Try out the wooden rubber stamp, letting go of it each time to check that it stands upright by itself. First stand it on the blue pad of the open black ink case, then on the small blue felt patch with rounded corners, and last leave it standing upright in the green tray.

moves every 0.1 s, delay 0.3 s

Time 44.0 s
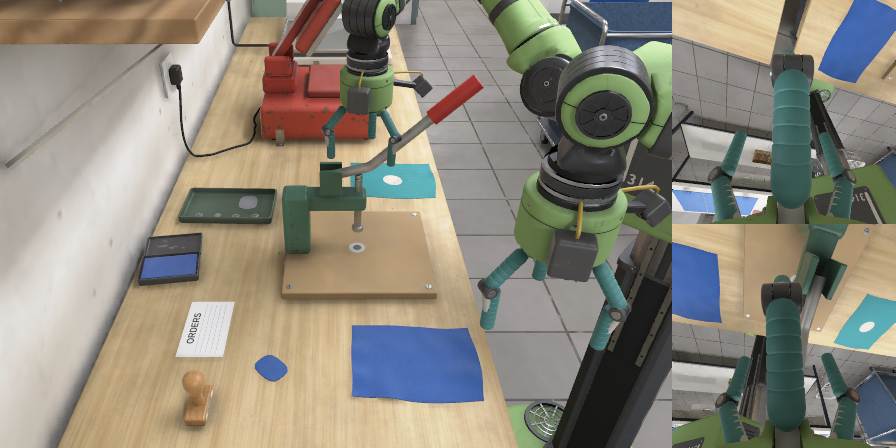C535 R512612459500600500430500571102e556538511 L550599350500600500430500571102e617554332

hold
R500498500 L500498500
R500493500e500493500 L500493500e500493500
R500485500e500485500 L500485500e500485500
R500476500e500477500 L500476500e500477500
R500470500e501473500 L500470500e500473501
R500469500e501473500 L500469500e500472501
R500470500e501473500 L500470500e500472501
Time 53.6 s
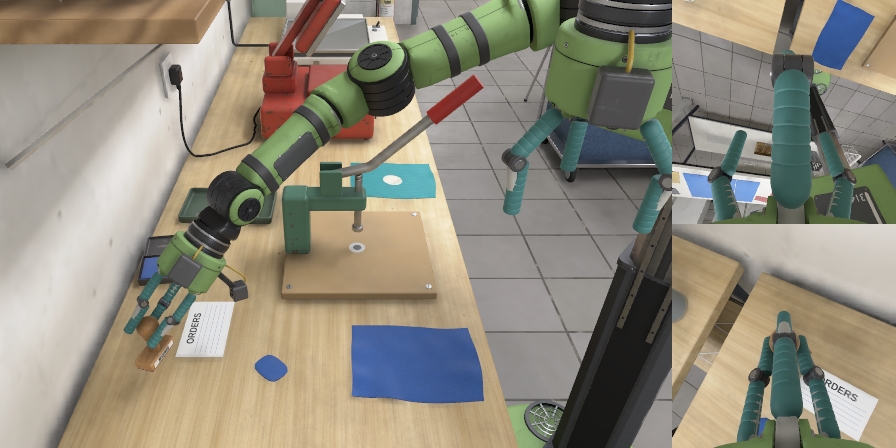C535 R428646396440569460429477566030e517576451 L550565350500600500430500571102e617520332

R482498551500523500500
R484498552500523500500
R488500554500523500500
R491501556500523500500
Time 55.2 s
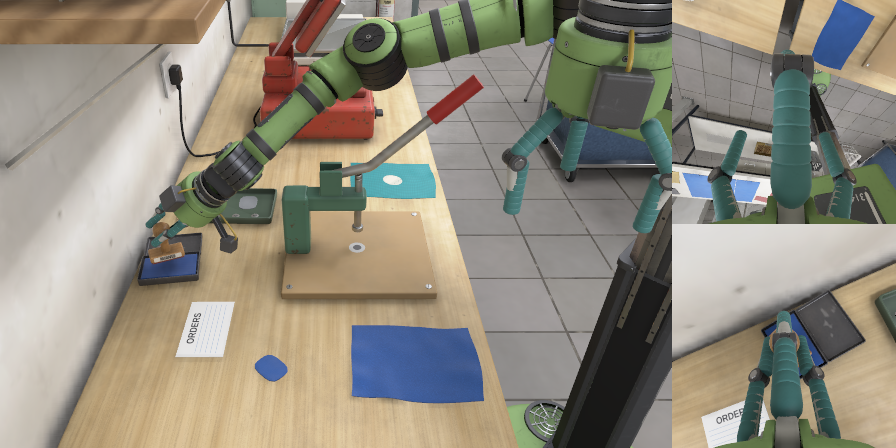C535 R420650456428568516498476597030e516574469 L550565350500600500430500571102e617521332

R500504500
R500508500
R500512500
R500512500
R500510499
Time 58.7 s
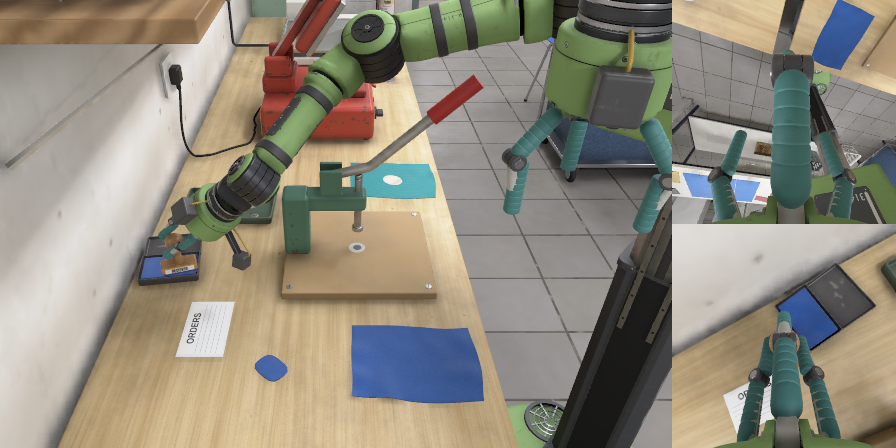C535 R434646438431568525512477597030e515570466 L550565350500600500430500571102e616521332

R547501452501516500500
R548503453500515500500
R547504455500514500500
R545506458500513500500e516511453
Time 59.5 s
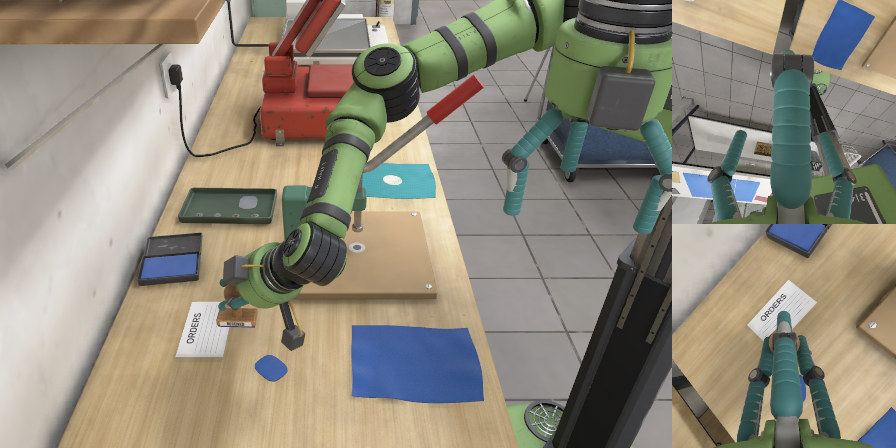C535 R465648406444568547544476587030e520576436 L550565350500600500430500571102e617521332

R511512490500501500500
R505509495
hold
R501502499
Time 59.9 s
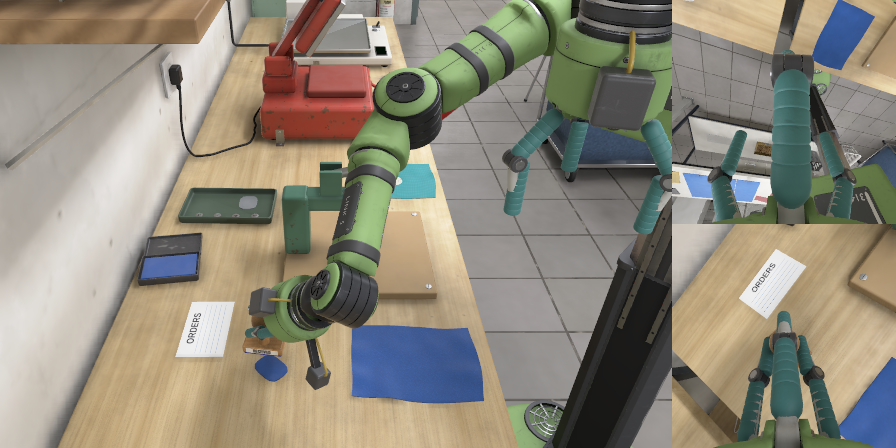C535 R473652398447568550549476584030e526580427 L550565350500600500430500571102e617521332

hold
hold
hold
R500505500
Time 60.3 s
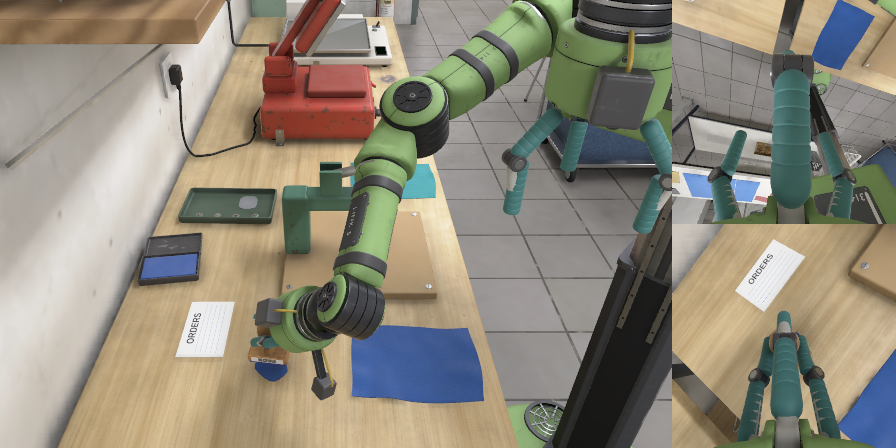C535 R473653397447568550549476584030e527581426 L550565350500600500430500571102e617521332

R500509500
R500513500
R500512500
R500510500
R500507500
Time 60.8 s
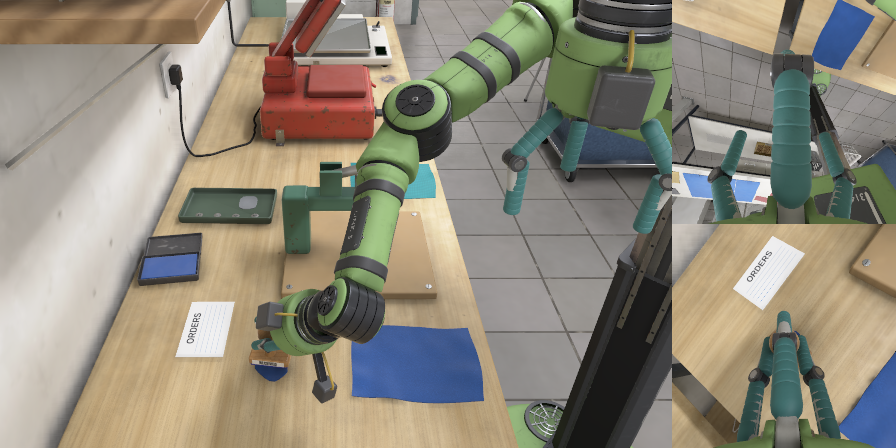C535 R473656398447568550549476584030e528582425 L550565350500600500430500571102e617521332

hold
R500501500500500500540
R500500500500500500540
R500500500500500500540
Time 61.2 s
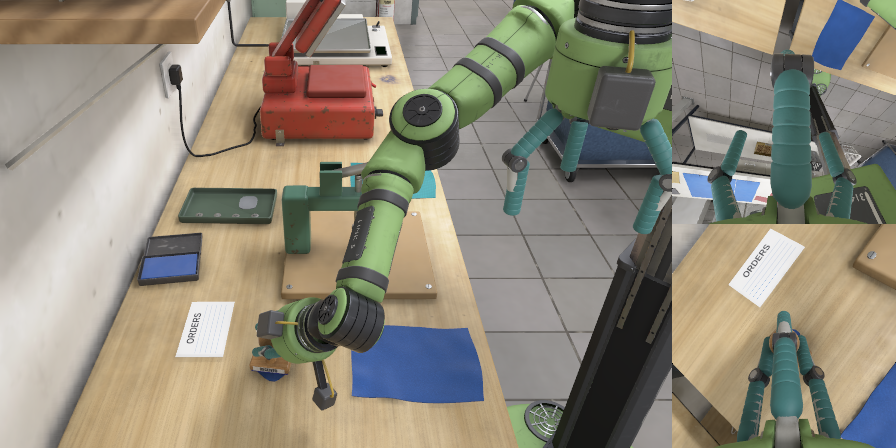C535 R473658398447568550549476584030e530584423 L550565350500600500430500571102e617521332

R500499500500500500540
R500499500500500500539
hold
hold
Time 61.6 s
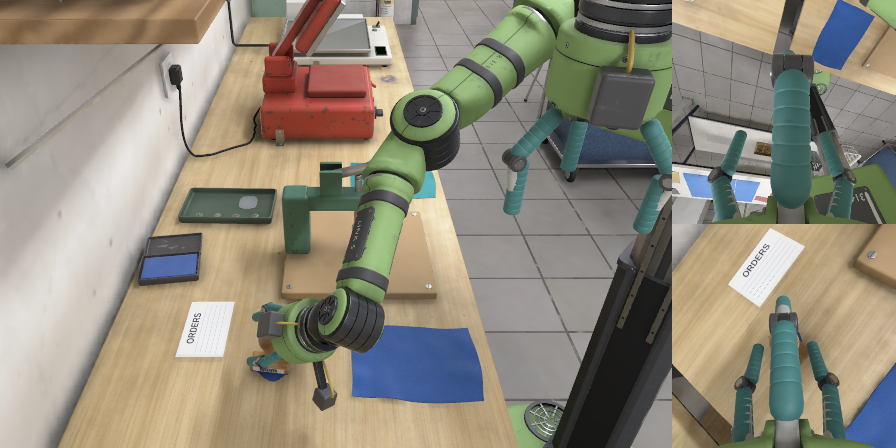C535 R473658398447568550549476584083e530584423 L550565350500600500430500571102e617521332

hold
R500500500500500500460
R500500500500500500460
R500500500500500500460
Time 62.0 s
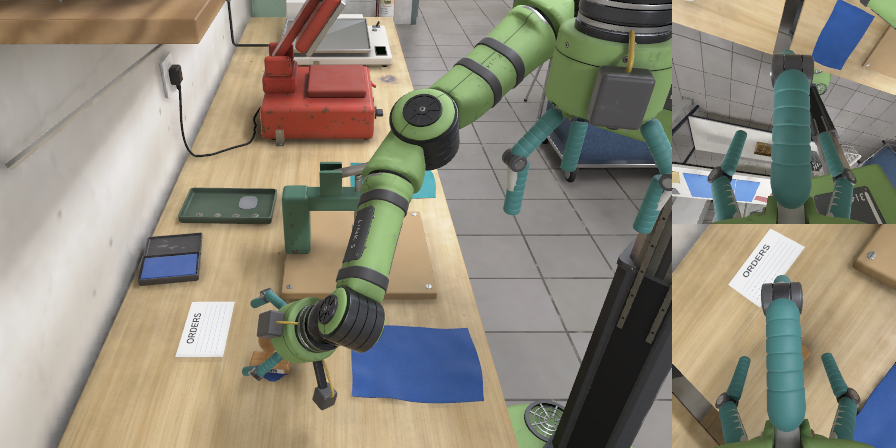C535 R474658398447568550549476584102e530584424 L550565350500600500430500571102e617521332

R500500500500500500460
R500500500500500500460
R500500500500500500460
R500500500500500500490
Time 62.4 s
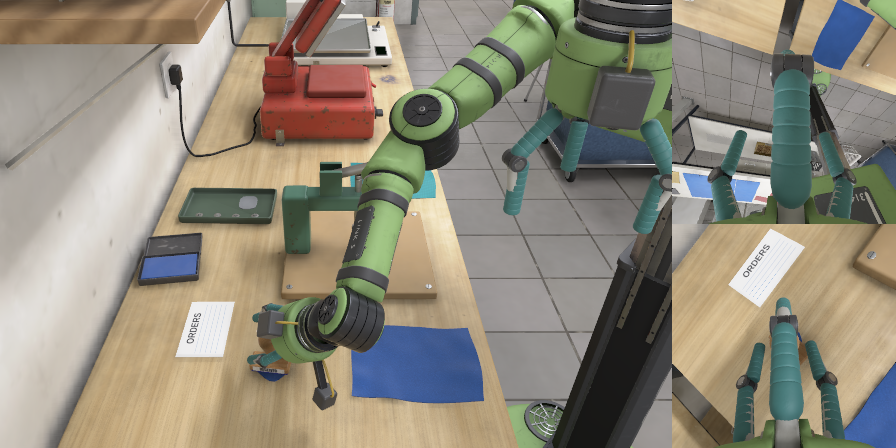C535 R473658398447568550549476584036e530584424 L550565350500600500430500571102e617521332

R500500500500500500490
R500499500500500500490
R499494500
R497487503
R491478511
R484475523e475480529
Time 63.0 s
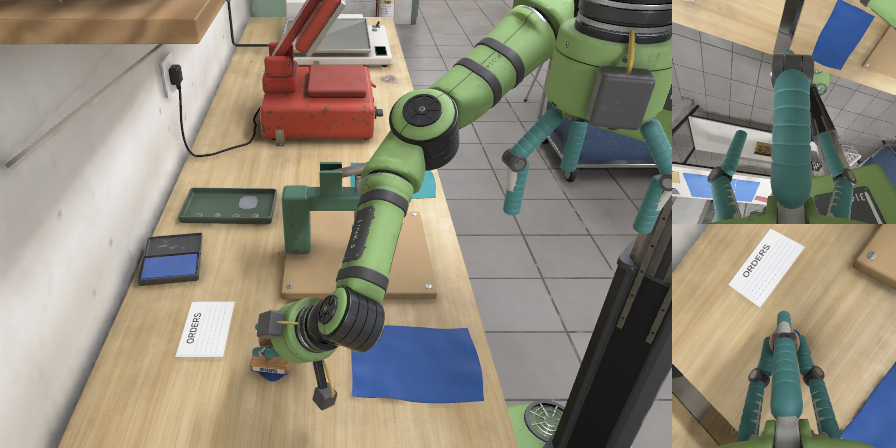C535 R474658398447568550548476584030e530584424 L550565350500600500430500571102e617521332

R476477537e473479539
R472482548e475481547
R470488556500499500500e478486552
R471492559e482486552
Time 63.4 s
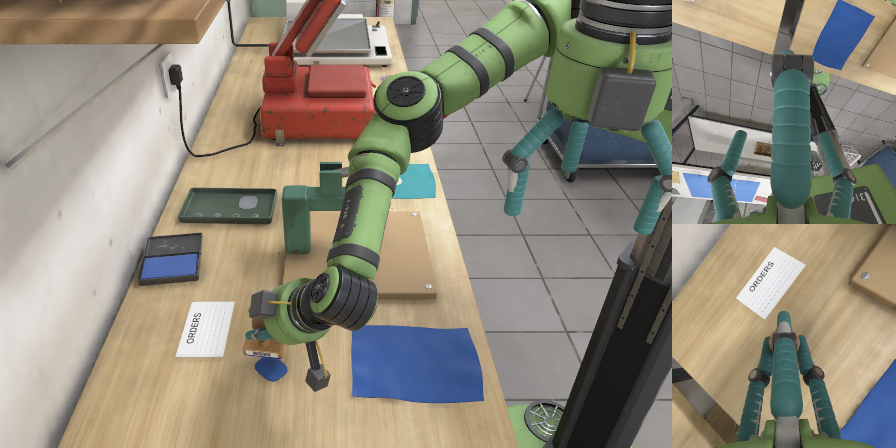C535 R468649406446568550548477584030e522578433 L550565350500600500430500571102e617521332

R472495560500498500500
R473496560
R474498560
R475498561501499500500
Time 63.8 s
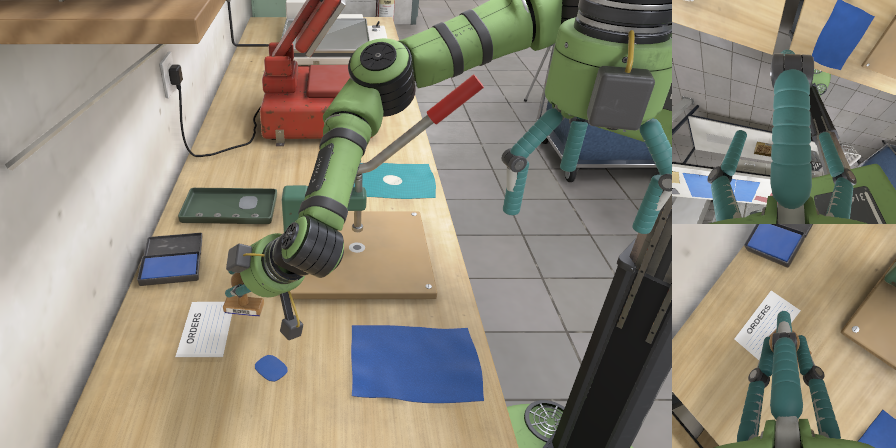C535 R459647423446568549547477585030e516573450 L550565350500600500430500571102e617521332

R476499561500498500500
R477499562500498500500e501490541
R477500562500498500500e504490539
R478500562e505491534
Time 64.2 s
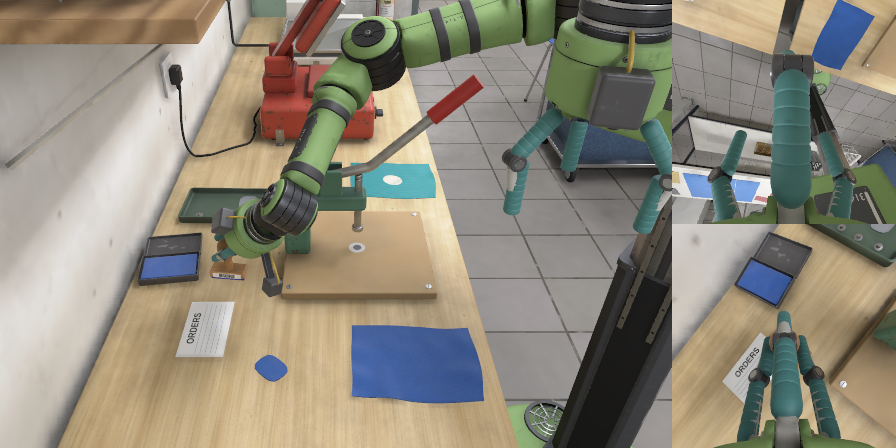C535 R449646447445568548546476586030e515570466 L550565350500600500430500571102e617521332

R479500562500498500500e506493533
R481501563e507495531
R482502564500498500500e508496529
R483503564e508497524
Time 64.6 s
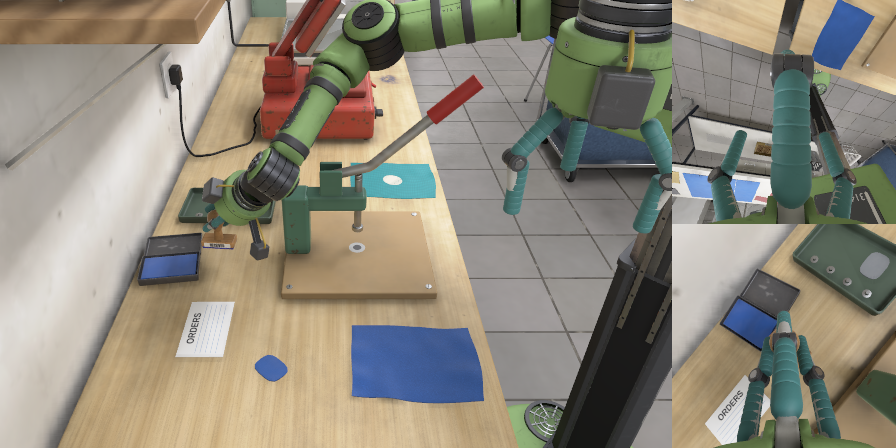C535 R443646466444568547544476587030e516567479 L550565350500600500430500571102e617521332

R484503563e508498520
R486504561500499500500e506499515
R488505556500498500500
R491506551
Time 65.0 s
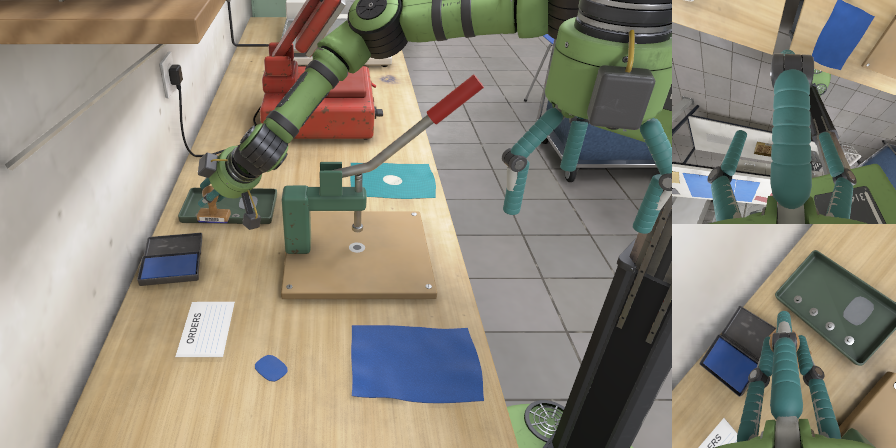C535 R436647491444568546543476587030e519566488 L550565350500600500430500571102e617520332

R494508542
R496509533
R498510521
R499509512
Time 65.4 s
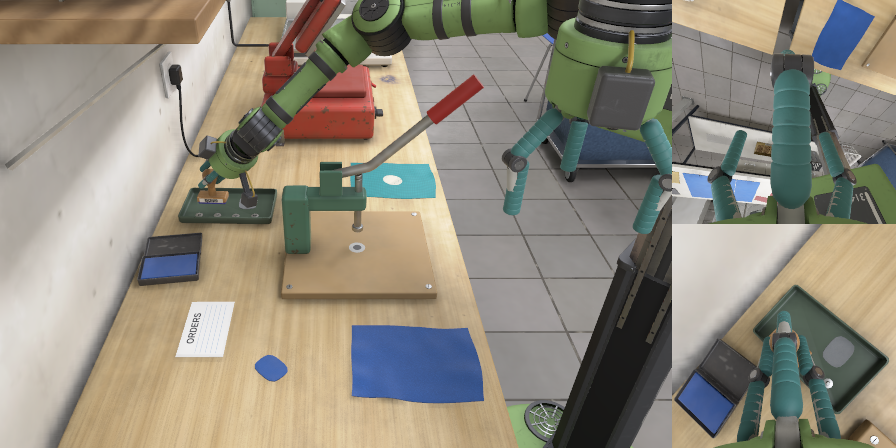C535 R433650508443569545541476588030e521567491 L550565350500600500430500571102e617521332

R500506504
R500503501
hold
hold
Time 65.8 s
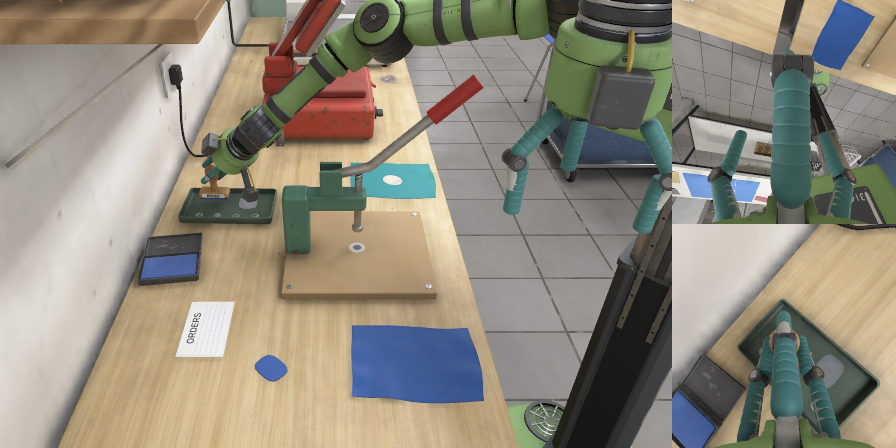C535 R433652513443568545541476588030e521571490 L550565350500600500430500571102e617521332

hold
R500505500
R500509500
R500513500
R500512500
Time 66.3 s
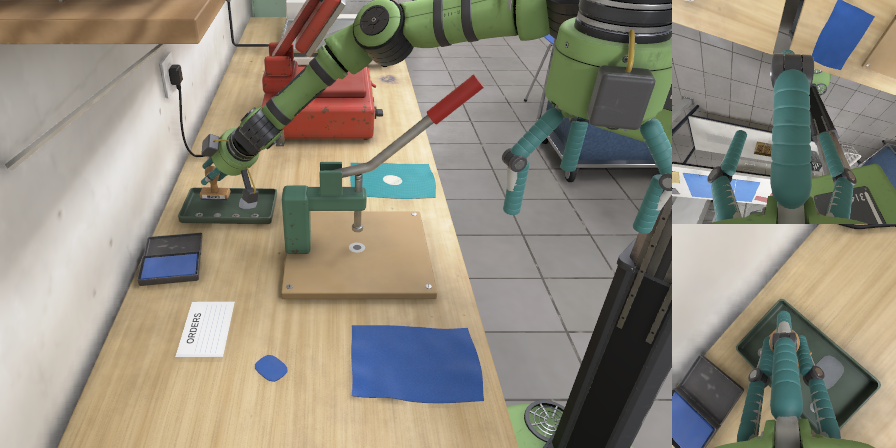C535 R433653513443568545541476588030e521571489 L550565350500600500430500571102e617521332

R500510500
R500507499
R500504500
hold
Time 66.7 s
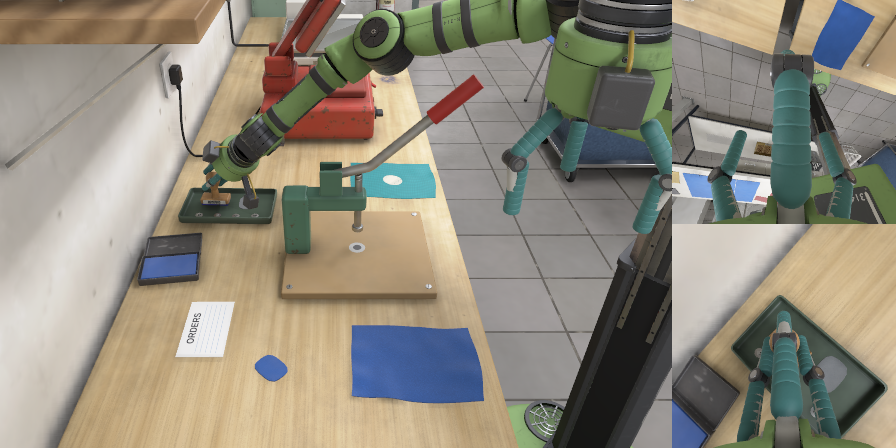C535 R433657513443568545541476588030e521575486 L550565350500600500430500571102e617521332

hold
hold
R500502500500500500540
R500502500500500500540
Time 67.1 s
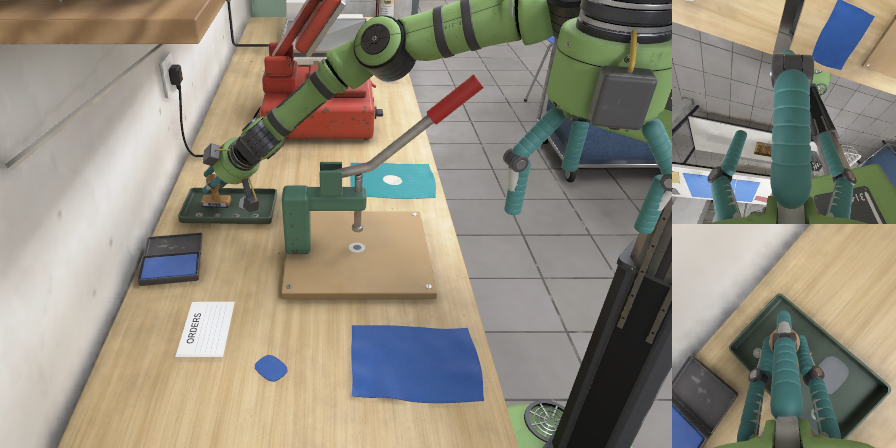C535 R433658513443568546541476588030e521576485 L550565350500600500430500571102e617521332

R500502500500500500540
R500500500500500500540
R500499500499500500537
hold
hold
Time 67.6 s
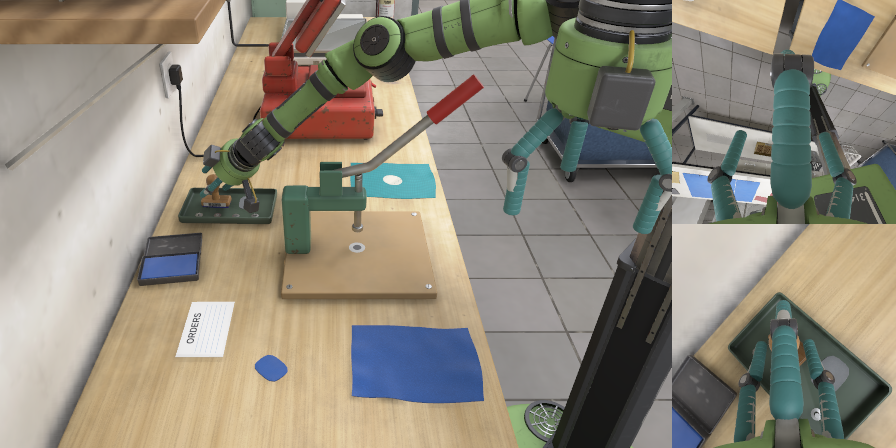C535 R433658513443568546541476588082e521577485 L550565350500600500430500571102e617521332

hold
R501500500
R504495497
R507488493
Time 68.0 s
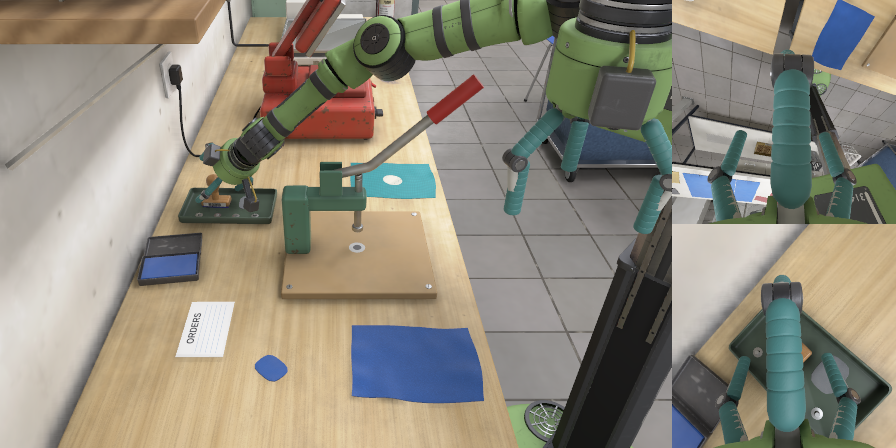C535 R433658513443569545541477588102e521576485 L550565350500600500430500571102e617521332

R510476486
R510464481
R506455477
R501453478
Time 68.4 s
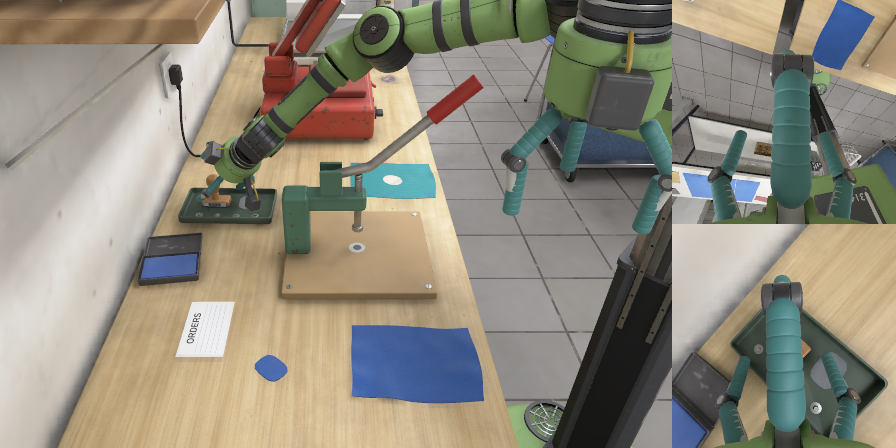C535 R435655511443569545541476588102e521571490 L550565350500600500430500571102e617521332

R496461482
R495472488
R496486494
R498494497
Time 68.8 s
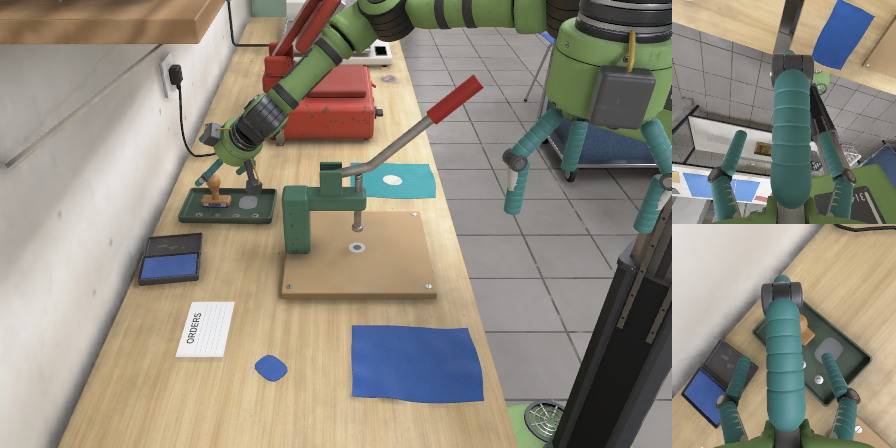C535 R436639503443569545541477588102e523561498 L550565350500600500430500571102e617521332

hold
hold
hold
hold
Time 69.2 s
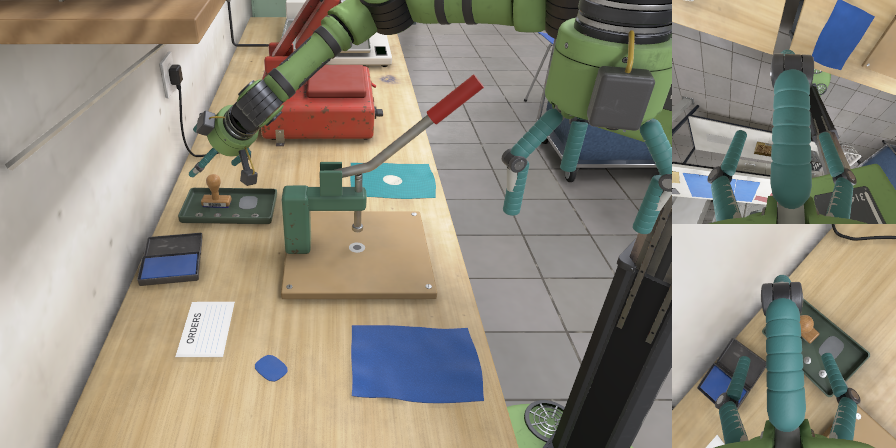C535 R435636502443569545541476588102e523560498 L550565350500600500430500571102e617521332

hold
hold
hold
hold
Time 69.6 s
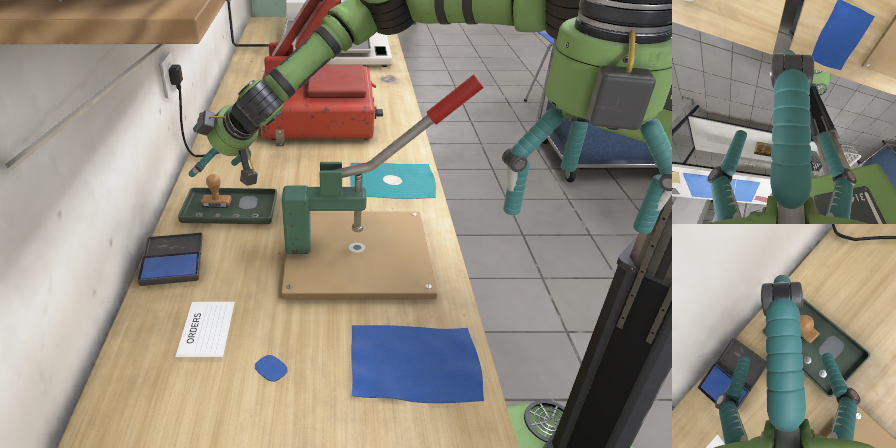C535 R435636502443569545541477588102e523560498 L550565350500600500430500571102e617521332

hold
hold
hold
hold
